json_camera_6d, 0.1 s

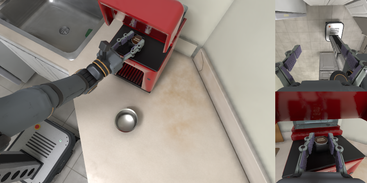R -10 -183 597, 68 -66 30, 73 65 -20, 39. L -861 -307 424, -5 35 94, 88 46 -12, 106. Camera 1688, 5 -35 -94
{"right": {"position": [-0.010, -0.183, 0.597], "rotation": [0.063, -0.360, -0.931, 0.728, 0.655, -0.204], "gripper": 0.039}, "left": {"position": [-0.861, -0.307, 0.424], "rotation": [0.476, -0.816, 0.327, 0.878, 0.462, -0.124], "gripper": 0.106}}

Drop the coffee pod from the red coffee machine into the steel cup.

{"right": {"position": [-0.010, -0.184, 0.597], "rotation": [0.069, -0.366, -0.928, 0.729, 0.654, -0.203], "gripper": 0.034}, "left": {"position": [-0.861, -0.308, 0.424], "rotation": [0.476, -0.816, 0.327, 0.878, 0.462, -0.124], "gripper": 0.106}}
